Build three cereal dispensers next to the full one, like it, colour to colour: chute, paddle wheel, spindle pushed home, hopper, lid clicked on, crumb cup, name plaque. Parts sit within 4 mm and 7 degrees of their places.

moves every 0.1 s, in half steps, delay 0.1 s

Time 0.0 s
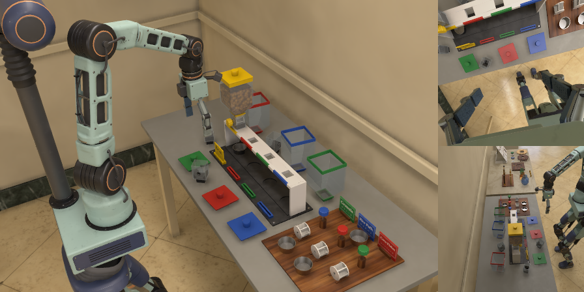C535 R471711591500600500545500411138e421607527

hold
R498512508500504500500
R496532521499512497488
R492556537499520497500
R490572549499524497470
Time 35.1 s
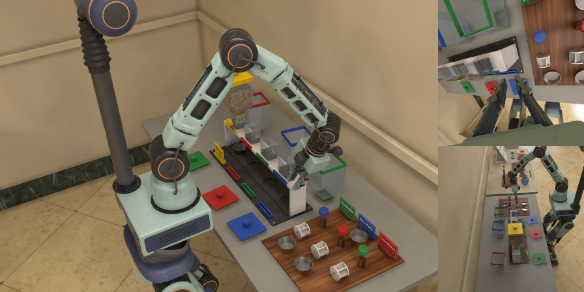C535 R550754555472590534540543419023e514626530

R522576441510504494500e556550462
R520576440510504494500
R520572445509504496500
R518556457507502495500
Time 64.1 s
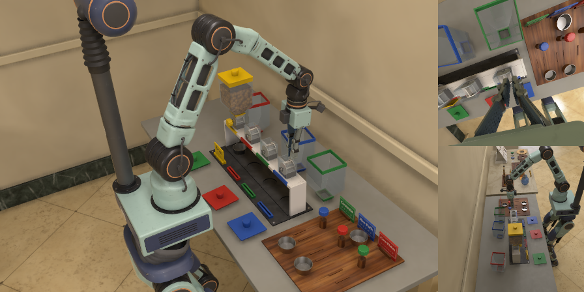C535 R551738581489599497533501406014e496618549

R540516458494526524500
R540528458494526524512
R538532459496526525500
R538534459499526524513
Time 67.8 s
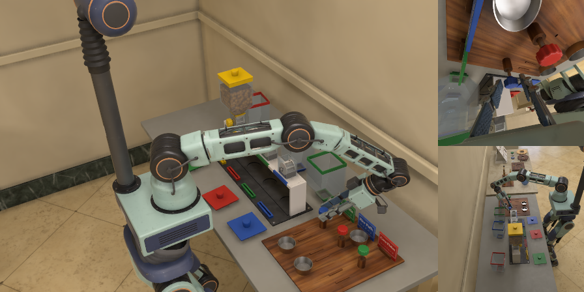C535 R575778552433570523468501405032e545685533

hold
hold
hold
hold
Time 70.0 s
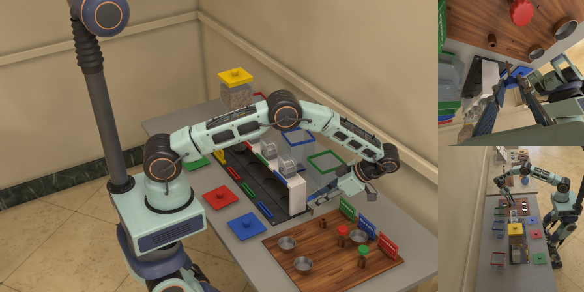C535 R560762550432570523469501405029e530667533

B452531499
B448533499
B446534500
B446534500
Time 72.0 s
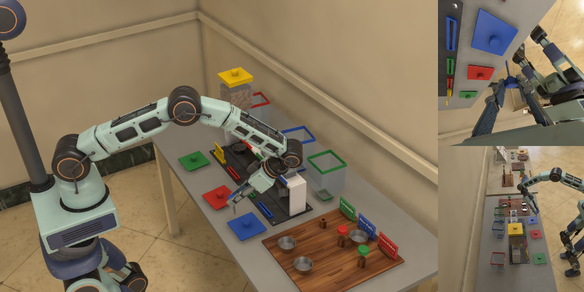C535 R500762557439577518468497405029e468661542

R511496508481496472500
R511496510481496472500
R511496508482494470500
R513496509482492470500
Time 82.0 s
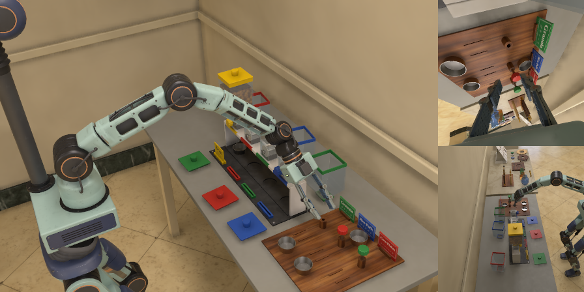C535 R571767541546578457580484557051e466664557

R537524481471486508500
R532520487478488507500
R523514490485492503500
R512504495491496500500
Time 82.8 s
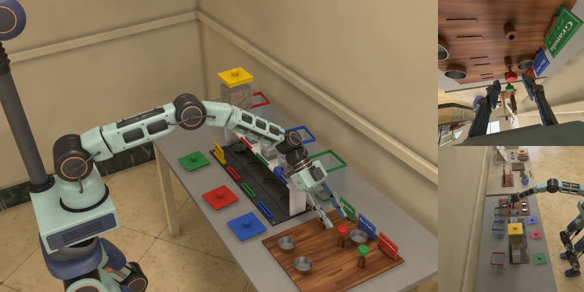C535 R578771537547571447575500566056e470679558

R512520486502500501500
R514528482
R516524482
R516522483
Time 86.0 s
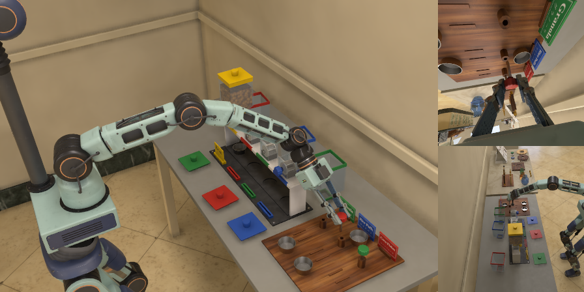C535 R579764536548576455575491566029e468667552

R456450545536504501500
R456450545536506501500
R455446547536506501500
R455446547536508501500
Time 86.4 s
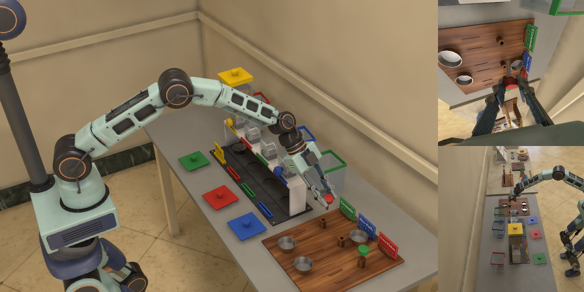C535 R570752546547584475577474559029e461648546

R454446548536508501500
R454446548536510501500
R454446548535512502500
R454446548535512502500
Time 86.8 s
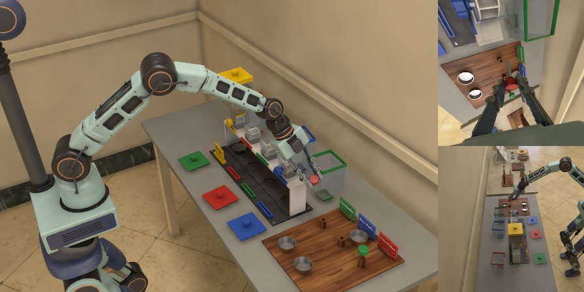C535 R559740557547588495580460544029e452634538

R455448547535512502500
R454454548535514502500
R453464550532514503500
R453478550532516503500
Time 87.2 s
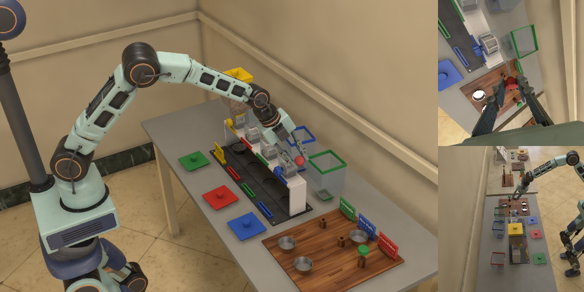C535 R549729567547588512584452525029e443625532

R453488550532518503500
R453498550529518504500
R453506552529520504500
R451510551529522504500
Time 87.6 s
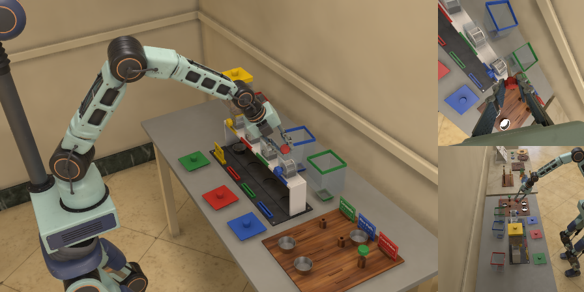C535 R539727578547584526587451502029e437621531

R451512551527522505500
R451514551527522505500
R447516554527524505500
R446514555524524506500
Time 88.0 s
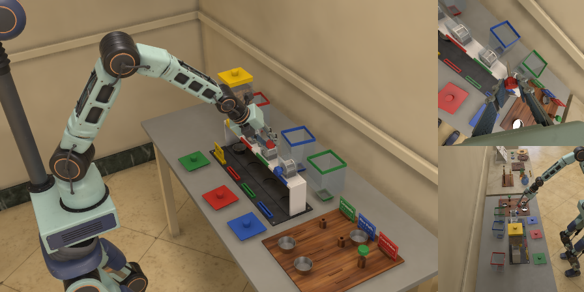C535 R528730589550579535586456476029e433618533

R448514556522524505500
R446518555522528505500
R444518554521528504500
R446518555518528505500
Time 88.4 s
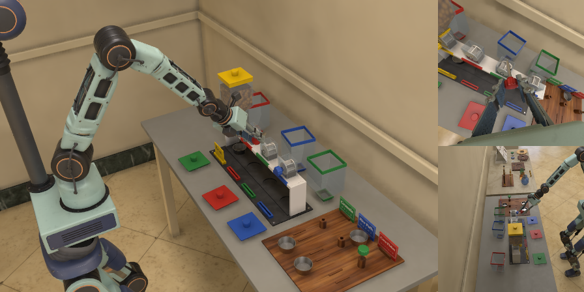C535 R516733602555575537580465452029e428616542

R445522557516530504500
R445522557514532503500
R443526558512532502500e469508576
R443538558511532501500
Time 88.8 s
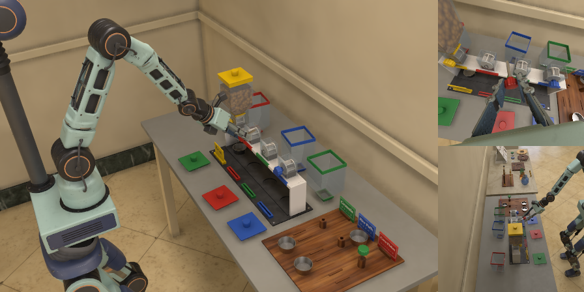C535 R504738614561572533567474431029e422617559

R443550556511532501500
R445560553509530500500
R456560545507526499500
R482546534504516500500
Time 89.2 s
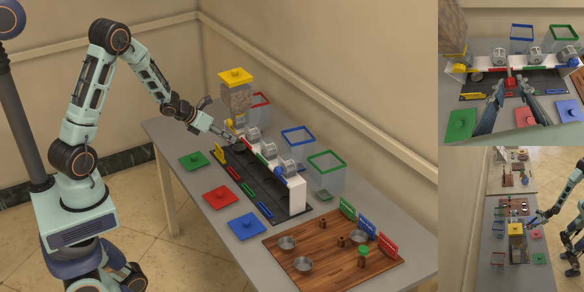C535 R492750626568570523549480415029e420625576

R507526526502508501500
R510512515
hold
hold
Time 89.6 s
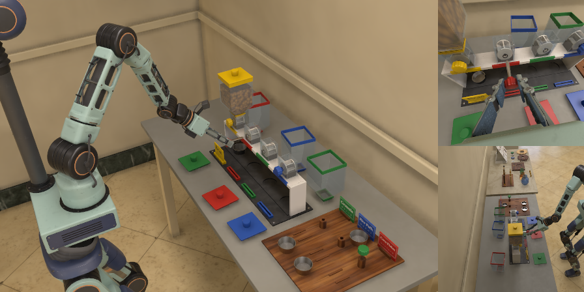C535 R492755630569570519544481412029e422629581

hold
R511500506498502499500
R523500512496502498500
R525500513
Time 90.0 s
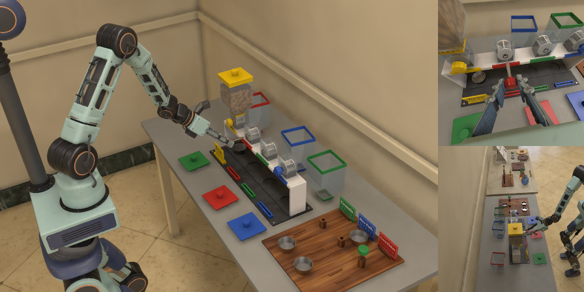C535 R493755631569570518543480412029e422630582

R521500511498500499500
R523500512
R530500516501500498500
R535500516
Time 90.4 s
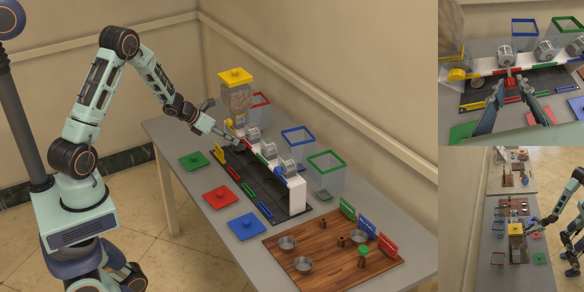C535 R499755634570570517543479412029e423632584

R535500516
R529500513
R524500510
R515496506502500501500
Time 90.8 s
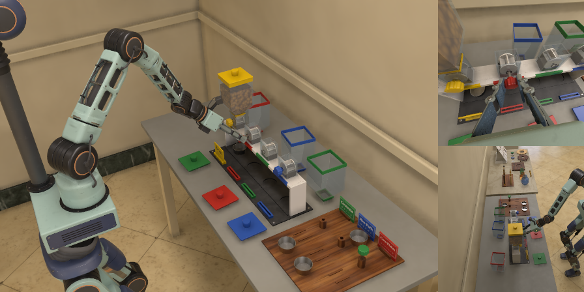C535 R506755637570569518543479412029e426635585

R506492501505500503500
R502492501511500506500
R500496500515500506500
R501500498520500508500
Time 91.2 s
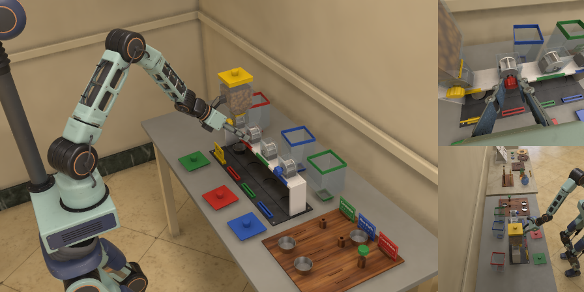C535 R507754638568570522544485411029e428634582

R501500498523500512500
R501498498527500514500
R501498498528500512500
R499500497528500512500
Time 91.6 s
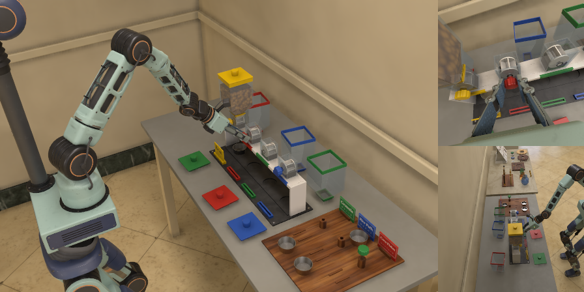C535 R507754637562571534544505410029e437632570

R501500498525500513500
R501498498523500512500
R503500499522500509500
R505506503
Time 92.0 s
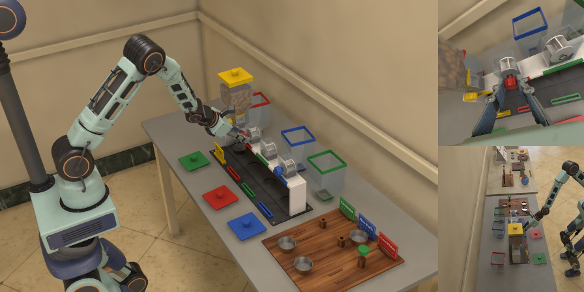C535 R508754637556569547542525413029e447635557

R511510506
R506508505500500500500
hold
hold
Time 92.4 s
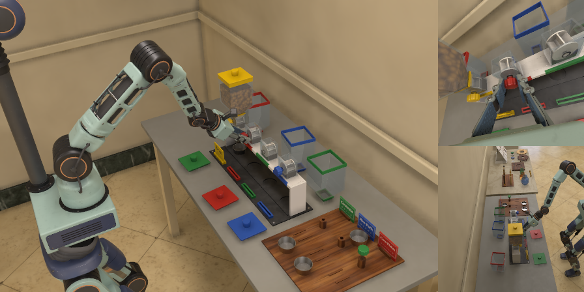C535 R508755638555567550542529414029e449636556

R506504501500500500521
hold
hold
hold
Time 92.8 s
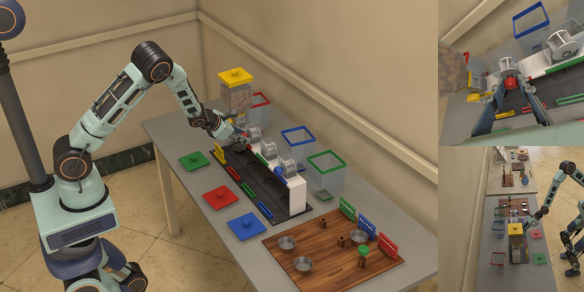C535 R508755638555567550542529414045e450637556

hold
hold
R498492495
R485478481
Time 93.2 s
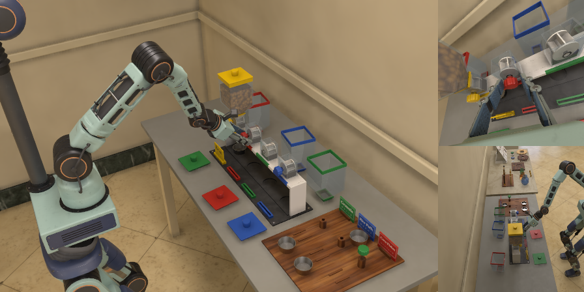C535 R508755638554567550542529414049e449636555

R485458468498498495500
R503442459495494488500
R528432451493490483500
R546428447491486479500
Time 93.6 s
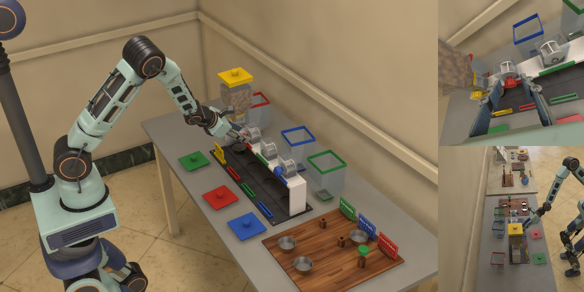C535 R508744630557565550546525415050e442627548

R557436439485484476500
R558454433481484476500
R558472429478484477500e495490457
R555486425474484480500e500498462
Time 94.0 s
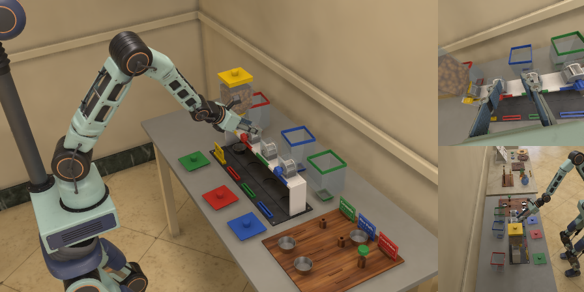C535 R520732617562561550559505420050e439622538

R553494424472484481500e501500469
R551494425472484481500e501500476
R549492428474484482500
R546492434474486482500
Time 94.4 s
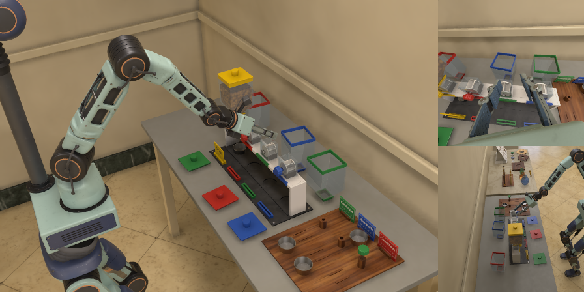C535 R531730600565561545568480429050e439622531

R548490435471486482500
R546490438470486484500
R545490440470486484500
R543494439470486484500
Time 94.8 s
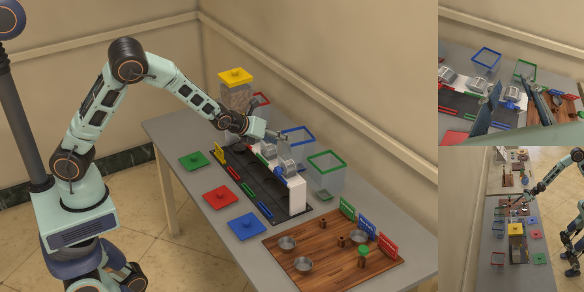C535 R542728586568562539571457444050e439623529

R540500440472484485500
R537510443470484489500
R533520445468486492500
R531528446467484494500
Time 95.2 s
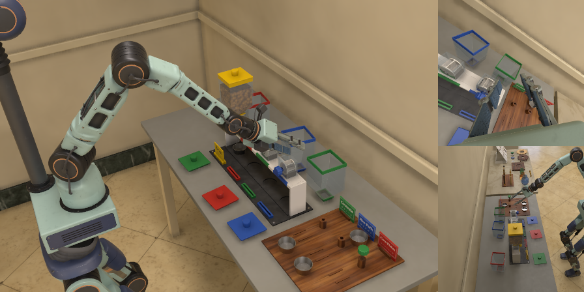C535 R550729573570563533571439465050e442625526

R527534444467484494500
R524534445469484495500
R523534451468482497500
R524534449468484497500
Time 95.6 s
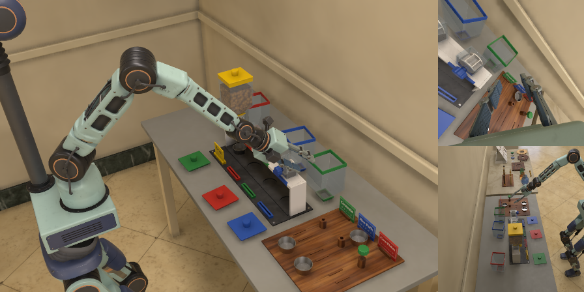C535 R556736561569568526572431491050e447629525

R526534450468484497500
R525532452468482497500
R525532452468482497500
R524530454468482497500
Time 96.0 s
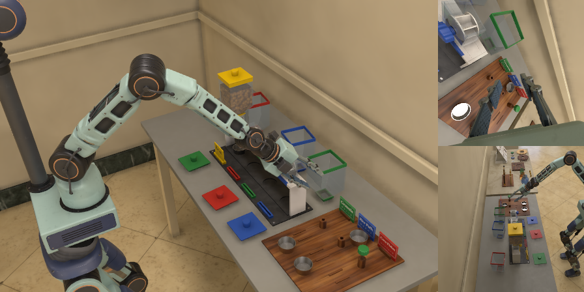C535 R562744550567572518570431518050e452635525

R523532456469482499500
R524530454469484499500
R524530454469482499500
R524528458469482499500
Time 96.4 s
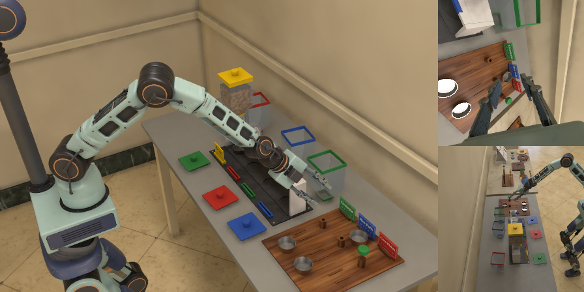C535 R567751540566575509565437544050e457640525

R524528454469482499500
R524530458467482498500
R524528458469482499500
R528526460468482501500
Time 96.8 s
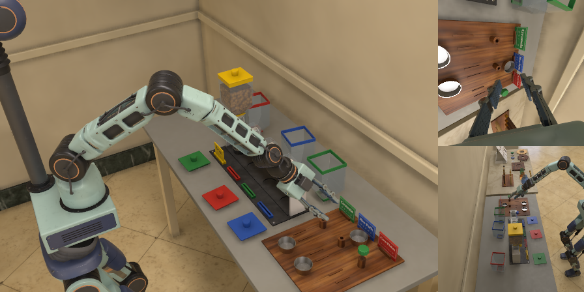C535 R572758531565576500557451566050e462647526

R528526456468482501506
R527528462469482499500
R528528460469482499500
R529526461468482501500
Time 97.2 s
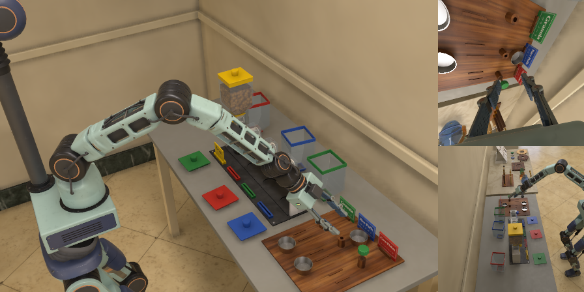C535 R578764522565575492546469583056e466655527

R530524459468482501500
R529522461469484499500
R526520468473486500500
R520516479479488501500
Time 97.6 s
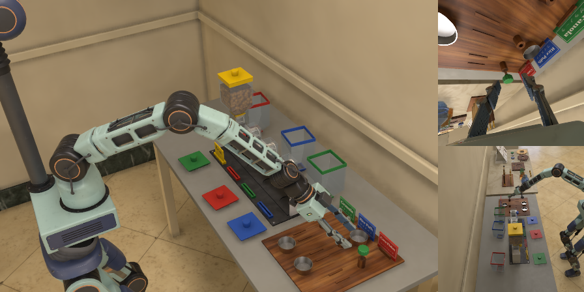C535 R584769513566573482535491593056e470664528

R513508484487494500500e508520515
R506502492
hold
hold
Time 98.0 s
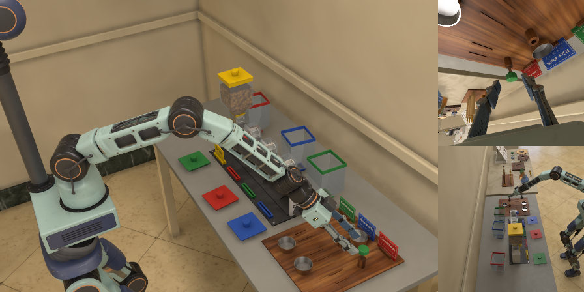C535 R587771511567571480531499595056e471667530

hold
R509510500
R518520496
R523526491
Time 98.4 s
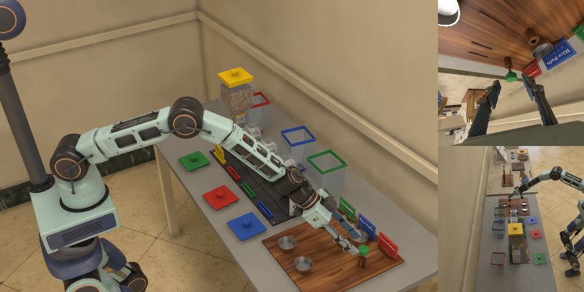C535 R588772511567571479531499595056e472670528

R522524493
R520520497
R516516495
R511510497
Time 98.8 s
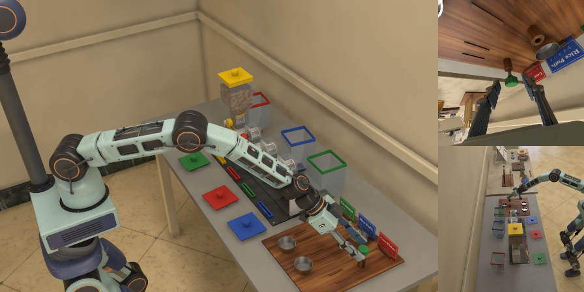C535 R592777509567571479531498595056e474678523

hold
hold
R500500500500500500463
R500500500
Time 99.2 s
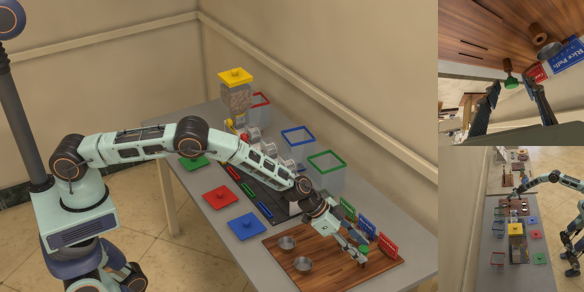C535 R593778509567571479531498595056e474679523

hold
hold
hold
hold
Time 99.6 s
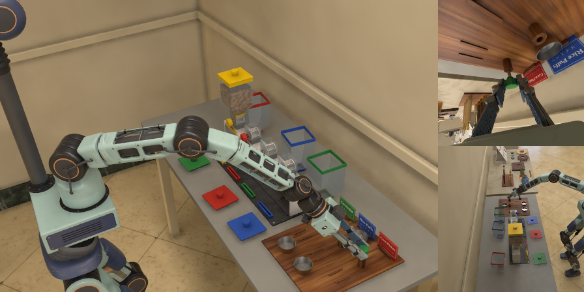C535 R593778509567571479531498595030e474678523

hold
hold
hold
hold
R500478500
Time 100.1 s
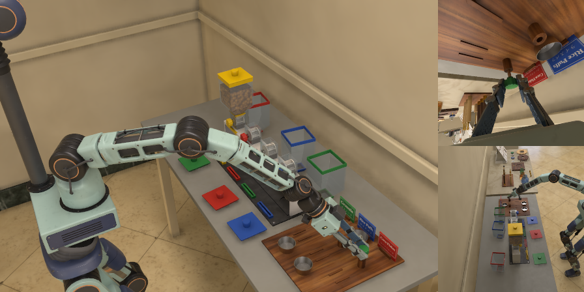C535 R593778509567571479531498595029e474678523

R500456500
R496444503502502501500
R489450508506504501500
R477466517516510499500
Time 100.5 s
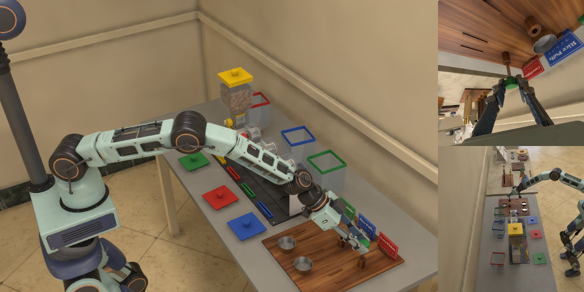C535 R593769509567571479532497595029e472670521

R466478525525516500500
R460486529530518500500
R459484531531518501500
R462484530531518501500
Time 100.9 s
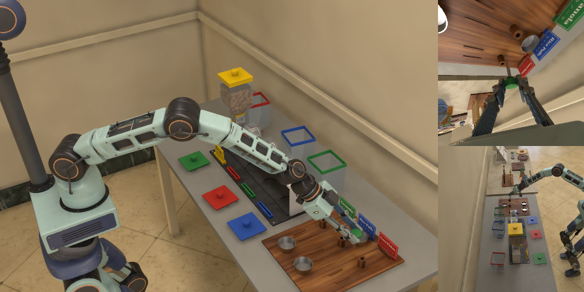C535 R585764515566574486543479588029e468659522

R465484529530518500500
R466482530530518500500
R467480532530520500500
R468480531530520500500
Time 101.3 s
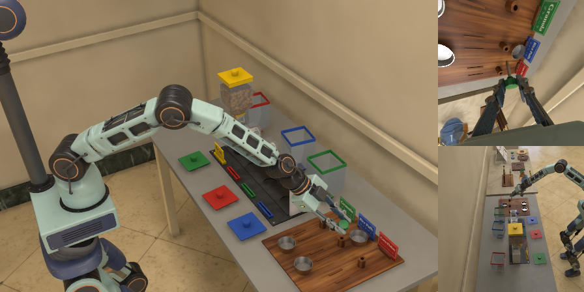C535 R578760521565576494554460574029e463650522

R470480532530520500500
R471480530530520500500
R471480530530520500500
R472480533530520500500
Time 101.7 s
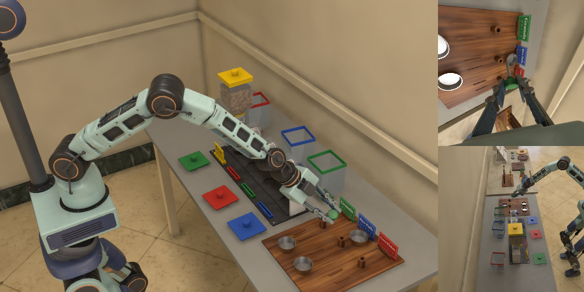C535 R571755528565576501564445554029e459643523

R472478533529520501500
R473478534529518501500
R473478534530518500500
R472476533530520500500
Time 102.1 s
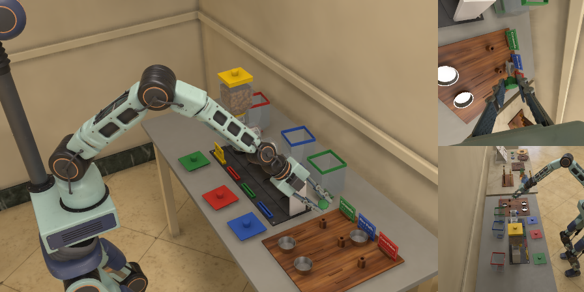C535 R565750535565575508570436530029e454637523

R473476535529520501500
R473476538529520501500
R473478535529520501500
R472476537530520502500
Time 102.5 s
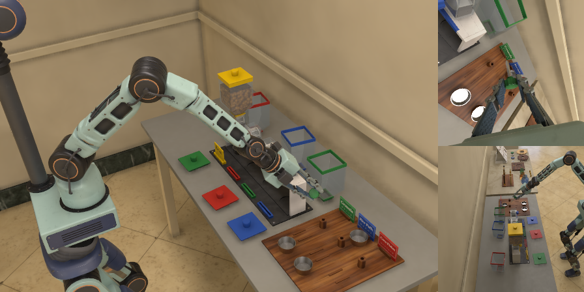C535 R559745543567573514573432504029e449632524

R472476537530520502500
R473474538529518501500
R472474540529518501500
R471474542530518502500
